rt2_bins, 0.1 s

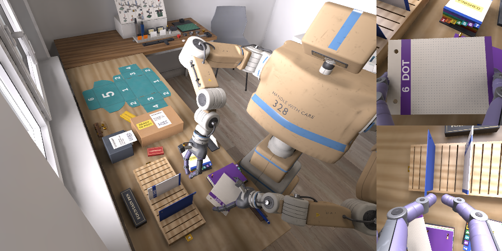R 502 -168 178, 38 12 -92, -22 -95 -22, 6, tips 0 -12 146, 0 11 146. L 403 -45 54, 3 -71 -70, -98 -15 11, 126, tips 0 81 141, 0 -79 142. Base. Camera 861 111 914, -52 -45 -72, -70 71 7

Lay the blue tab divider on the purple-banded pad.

0 129 143 122 113 124 127 240 128 128 128 128 128 128 107 130 131 139 124 110 0 128 128 128 128 128 128 128 128 128
